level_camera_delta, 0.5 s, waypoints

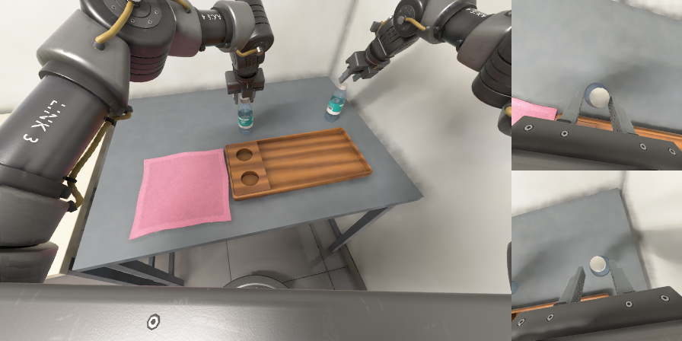R 332 376 673, -12 84 53, 98 0 21, 43. L -41 410 598, -9 92 39, 98 0 21, 43. Base. Camera 571, 0 81 58, 100 0 0

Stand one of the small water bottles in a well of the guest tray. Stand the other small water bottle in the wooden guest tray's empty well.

R499534511500501500500 L501501499501500500500 B500500500
